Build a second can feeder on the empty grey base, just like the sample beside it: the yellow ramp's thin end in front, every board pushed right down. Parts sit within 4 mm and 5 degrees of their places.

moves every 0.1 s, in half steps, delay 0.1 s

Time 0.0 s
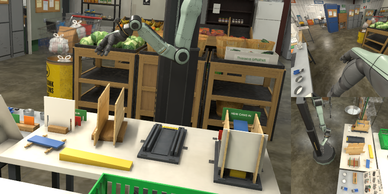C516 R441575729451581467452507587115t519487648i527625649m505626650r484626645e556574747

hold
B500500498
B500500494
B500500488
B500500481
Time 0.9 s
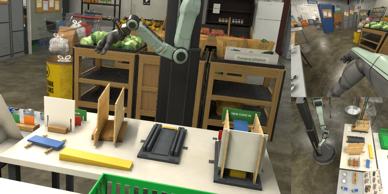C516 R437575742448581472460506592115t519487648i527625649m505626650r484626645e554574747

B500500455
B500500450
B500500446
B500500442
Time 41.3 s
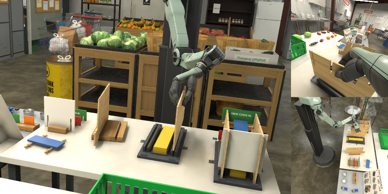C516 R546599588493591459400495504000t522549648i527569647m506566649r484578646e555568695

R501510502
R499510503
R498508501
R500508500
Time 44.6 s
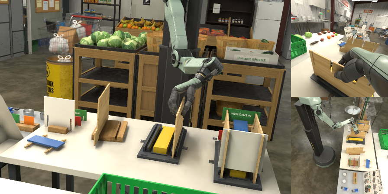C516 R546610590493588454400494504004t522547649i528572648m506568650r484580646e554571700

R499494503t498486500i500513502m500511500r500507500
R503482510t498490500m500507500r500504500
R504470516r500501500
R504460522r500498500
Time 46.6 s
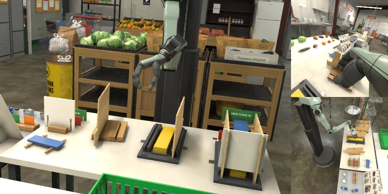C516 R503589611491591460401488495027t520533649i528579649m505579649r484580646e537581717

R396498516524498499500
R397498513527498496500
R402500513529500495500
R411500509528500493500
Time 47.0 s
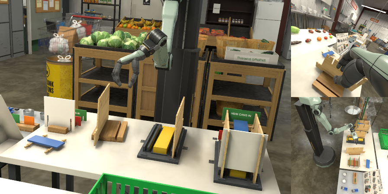C516 R479589616494597477401491491027t520533649i528579649m505579649r484580646e528578710

R425502506524500495500
R440506505520500495500
R457512503513498496500
R477516503508500498500
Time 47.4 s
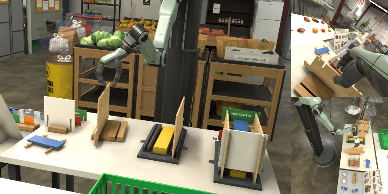C516 R462590618499600496401499489027t520533649i528579649m505579649r484580646e519571701

R492516502504500500500
hold
hold
R500500500
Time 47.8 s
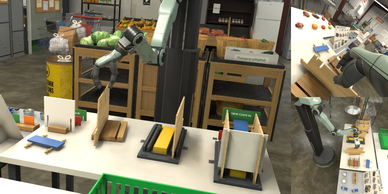C516 R459593619500600500401500489027t520533649i528579649m505579649r484580646e517570700

hold
R500506500
R500516500
R500528500
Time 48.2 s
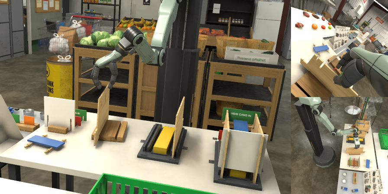C516 R459594619500600500401500489027t520533649i528579649m505579649r484580646e517571700

R500538500
R500546500498500501500
R500548500
R500542500
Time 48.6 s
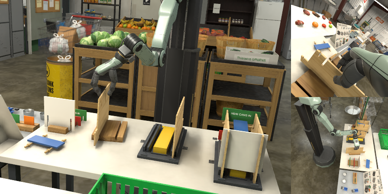C516 R459603619500600500401500489027t520533649i528579649m505579649r484580646e518572703

R501536502
R501530502
R500522500
R500514500
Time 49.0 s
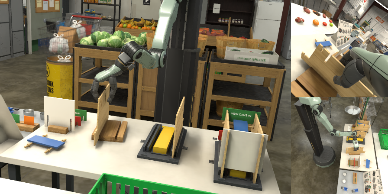C516 R459611619500600500401500489027t520533649i528579649m505579649r484580646e519574705

hold
R500502500
hold
hold
Rt500513500i500493500m499492501r500498500
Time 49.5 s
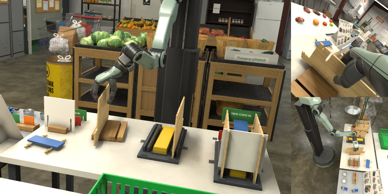C516 R459612619500600500401500489027t520533649i528579649m505579649r484580646e519574705

Rt501521497i500486496
Rt502522496i500485496m500491500
Ri499486494m501490497
Rt503519494i499486494
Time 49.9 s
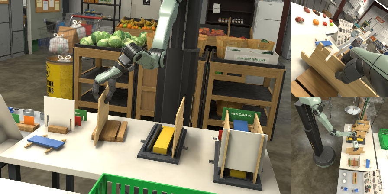C516 R459612619500600500401500489003t521548648i528570648m505570650r484578646e519574705

Rt504526489m500494498
Rt504531486m500492497
Rm501488495
Ri499485494m501487494
Rm501486493
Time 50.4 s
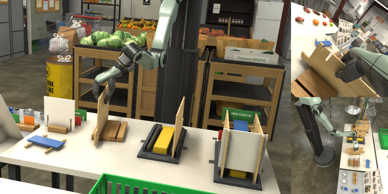C516 R459612619500600500401500489000t521550648i528571648m505567650r484578646e519574705

hold
hold
R500488500
R500478500
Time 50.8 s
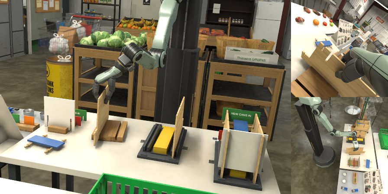C516 R459612619500600500401500488000t521550648i527571648m504567650r484578646e519574705

R500470500
R500466500
R500470500
R500478500
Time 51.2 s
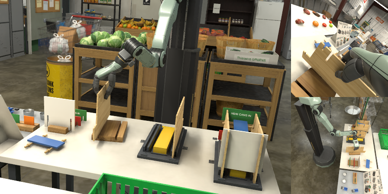C516 R459606619500600499401500489000t521550648i527571648m504566649r484578646e519573704

hold
R500496500
hold
hold
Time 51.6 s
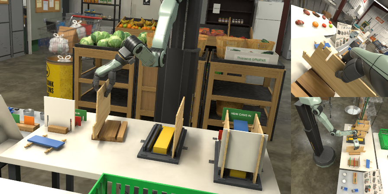C516 R459604619500600500401500489000t521550648i527571648m504566649r484578646e519573703

R505498502500496500500
R510494502498490501500
R515492504496484502500
R519490506495478503500
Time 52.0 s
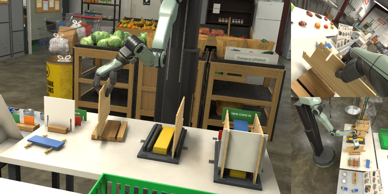C516 R460603619499600499401499483000t521550648i527571648m504566649r484578646e519574705

R525490510496472504500
R528488511494468505500
R529490510493464504500
R529490508495464503500
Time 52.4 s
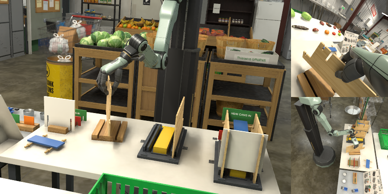C516 R466601621497600494408495462000t521550648i527571648m504566649r484578646e522578713

R530490507496464504500
R530490507496464504500
R530490505497464504500
R530490505497464504500
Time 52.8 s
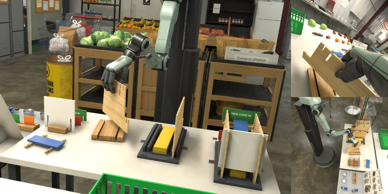C516 R473599622495599490423490438000t521550648i527571648m504566649r484578646e525582722

R530494505498464505500
R529492504498464505500
R528492502499464503500
R529492499499464503500
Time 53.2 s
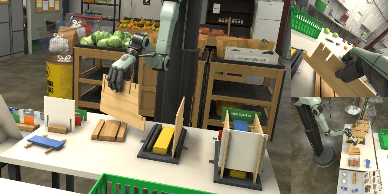C516 R479598623494599487444487419000t521550648i527571648m504566649r484578646e527583727

R529494499500464504500
R527494500500464504500
R526494498500464504500
R527494496500464504500
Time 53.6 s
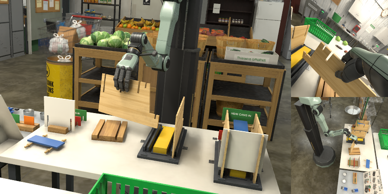C516 R486596622494599486469485406000t521550648i527571648m504566649r484578646e527584729

R526494494502464504500
R526494494502464504500
R525494492501462502500
R524494490501464502500
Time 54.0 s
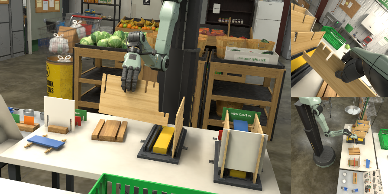C516 R492595621495599485497485401000t521550648i527571648m504566649r484578646e525583728

R523492488502464504500
R523494488502464504500
R524494486502464504500
R524494486504464503500
